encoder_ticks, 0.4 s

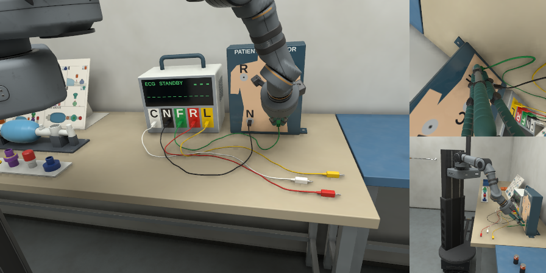R joints 41 -40 87 67 -65 -37 135, 747 43 67, 50 51 -70, -48 -51 -71, 16. Torso joints 910. Base. Camera 129 -581 432, 43 79 -43, 86 -51 -8
2510,1591,3040,2808,1303,1625,3590,16,910,0,0,2048

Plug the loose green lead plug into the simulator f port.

2509,1595,3043,2807,1307,1621,3585,0,910,0,0,2049
